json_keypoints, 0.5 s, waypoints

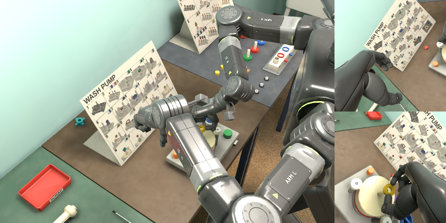R 330 46 979, -1 2 -100, 99 13 -1, 13, tips 17 27 107, 17 65 108, 6 45 63, -10 43 56, -22 41 51. L 421 251 1143, 1 0 -100, -77 64 0, 62, tips 15 -8 124, 24 -85 125, 7 -85 125, -10 -41 66, -22 -39 60. Base. Camera 170 861 1927, 23 -65 -72, -94 -34 1
{"right": {"points": [331.5, 44.1, 1098.6, 313.6, 44.4, 978.8, 345.9, 48.5, 978.4], "thumb": [17.4, 27.2, 106.7], "index": [17.4, 64.9, 108.2], "middle": [6.2, 44.7, 62.8], "ring": [-9.9, 43.2, 55.9], "little": [-21.7, 41.5, 51.1]}, "left": {"points": [420.7, 250.6, 1262.8, 389.8, 277.1, 1142.7, 452.8, 224.4, 1142.9], "thumb": [15.1, -8.0, 124.5], "index": [23.8, -85.4, 125.0], "middle": [6.7, -84.9, 124.9], "ring": [-10.1, -40.5, 66.2], "little": [-21.5, -39.1, 59.5]}, "base": [0.0, 0.0, 0.000]}

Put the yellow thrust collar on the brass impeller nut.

{"right": {"points": [329.4, 45.0, 1094.8, 318.6, 46.3, 974.9, 338.4, 48.9, 974.8], "thumb": [17.1, 31.0, 104.4], "index": [18.8, 57.6, 105.3], "middle": [6.3, 44.7, 62.7], "ring": [-10.0, 42.7, 56.0], "little": [-21.0, 40.6, 51.9]}, "left": {"points": [420.6, 250.9, 1262.7, 389.7, 277.5, 1142.6, 452.9, 224.6, 1142.9], "thumb": [15.2, -8.2, 124.4], "index": [23.7, -85.6, 125.0], "middle": [6.7, -85.1, 124.9], "ring": [-10.2, -40.5, 66.3], "little": [-21.3, -39.1, 59.5]}}
